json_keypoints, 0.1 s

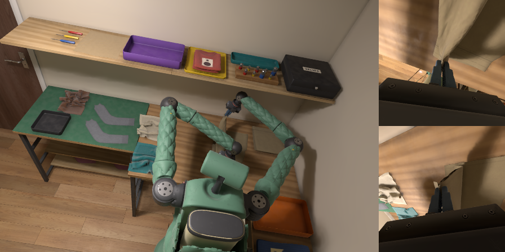R 898 -139 204, 0 29 -96, -1 -96 -29, 4. L 466 -102 128, 0 26 -96, -1 -96 -26, 5. Base. Camera -547 230 1547, 68 -4 -73, 9 -99 15
{"right": {"points": [897.7, -174.3, 318.7, 898.0, -127.9, 207.4, 897.7, -150.7, 200.4]}, "left": {"points": [465.4, -133.7, 243.3, 465.8, -114.3, 124.2, 466.0, -90.0, 130.9]}, "base": [0.0, 0.0, 0.000]}

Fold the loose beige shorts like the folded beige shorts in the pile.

{"right": {"points": [897.8, -139.1, 342.1, 898.8, -100.1, 228.1, 898.7, -121.0, 223.0]}, "left": {"points": [466.2, -114.0, 256.4, 466.6, -97.7, 137.0, 466.7, -75.6, 142.2]}}
